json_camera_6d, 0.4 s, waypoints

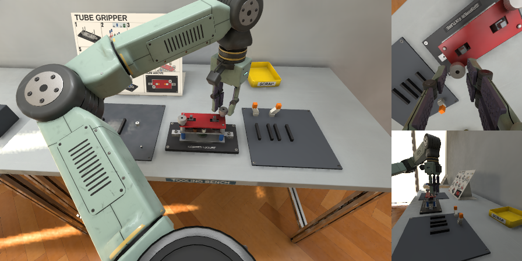R 84 -71 535, 0 68 73, -79 -45 42, 33. Base. Camera 1319, 0 -68 -73
{"arm": {"position": [0.084, -0.071, 0.535], "rotation": [-0.617, 0.578, -0.534, -0.787, -0.453, 0.420], "gripper": 0.033}, "base": [0.000, 0.000, 0.000]}

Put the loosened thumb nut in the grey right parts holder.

{"arm": {"position": [0.083, -0.071, 0.535], "rotation": [-0.512, 0.630, -0.583, -0.859, -0.377, 0.347], "gripper": 0.017}, "base": [0.000, 0.000, 0.000]}
